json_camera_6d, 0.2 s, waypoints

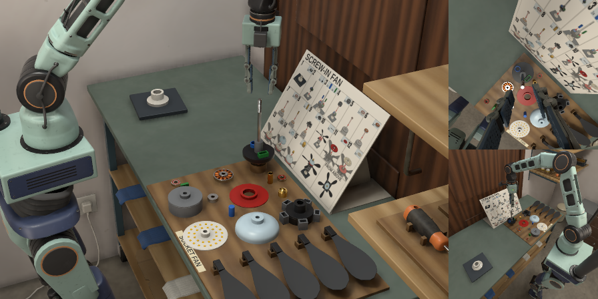R 95 -170 1807, 0 84 54, 99 7 -11, 42. Base. Camera 1122, -1 -84 -54
{"arm": {"position": [0.095, -0.170, 1.807], "rotation": [0.134, -0.532, 0.836, 0.991, 0.070, -0.114], "gripper": 0.042}, "base": [0.000, 0.000, 0.000]}

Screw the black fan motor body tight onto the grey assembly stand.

{"arm": {"position": [0.095, -0.133, 1.832], "rotation": [0.138, -0.537, 0.832, 0.990, 0.072, -0.118], "gripper": 0.042}, "base": [0.000, 0.000, 0.000]}
